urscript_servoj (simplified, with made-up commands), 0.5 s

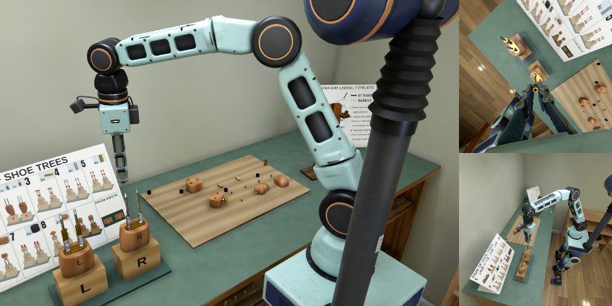R joints -19 27 24 79 -11 76 -25, 466 311 337, 0 0 -100, 93 -38 0, 12. Torso joints 438. Base. Camera -309 594 811, 69 -55 -47, -61 -79 3
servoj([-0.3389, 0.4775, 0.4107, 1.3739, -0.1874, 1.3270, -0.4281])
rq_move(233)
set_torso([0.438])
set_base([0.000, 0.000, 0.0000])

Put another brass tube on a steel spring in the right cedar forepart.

servoj([-0.3131, 0.4596, 0.4156, 1.4346, -0.1668, 1.2567, -0.4445])
rq_move(254)
set_base([0.000, 0.000, 0.0001])
